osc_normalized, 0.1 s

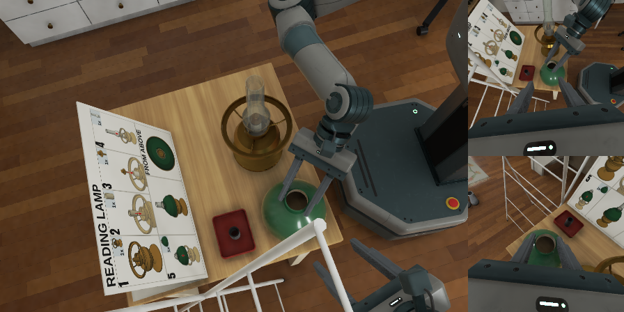R 572 227 116, 45 47 -76, 73 -69 0, 56. L 544 375 282, 23 -60 -77, -94 -35 0, 65. Camera 681 417 923, 1 -38 -93, -98 16 -8

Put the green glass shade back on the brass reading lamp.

[0.000, 0.001, 0.087, 0.000, 0.000, 0.000, 0.22, 0.000, 0.000, 0.000, 0.000, 0.000, 0.000, -0.02]
